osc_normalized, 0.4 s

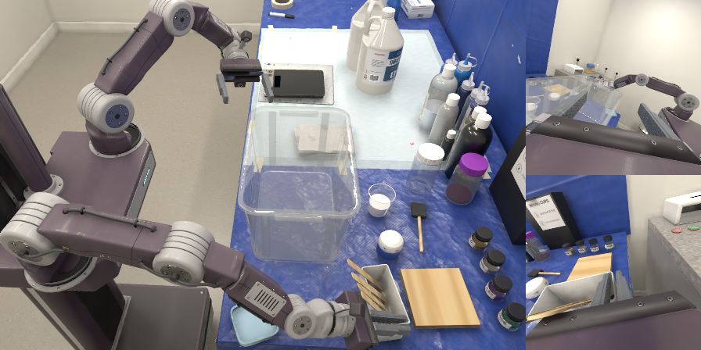R 778 -223 900, 89 17 -42, 18 -98 0, 13. L 413 275 1133, 27 -96 -7, -95 -27 15, 110. Camera 519 -624 1779, -6 69 -72, 100 6 -2

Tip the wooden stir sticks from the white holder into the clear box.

[0.002, -0.005, -0.001, 0.000, 0.000, 0.000, 0.99, 0.000, 0.000, 0.000, 0.000, 0.000, 0.000, -1.00]
